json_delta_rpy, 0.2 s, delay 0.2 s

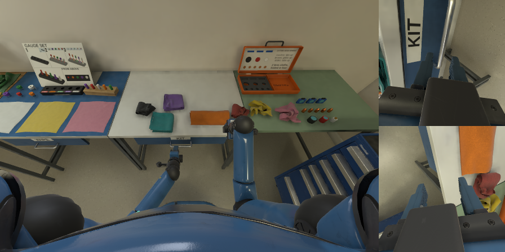R 508 -209 910, 43 0 -90, 90 0 43, 59. L 481 84 726, 82 0 -58, -58 0 -82, 32. Base. Head 0 56. Camera 101 0 1569, 56 0 -83, 0 -100 0

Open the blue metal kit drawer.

{"left": {"position": {"x": 10.8, "y": 0.0, "z": -7.0}, "grip": 0.31}}
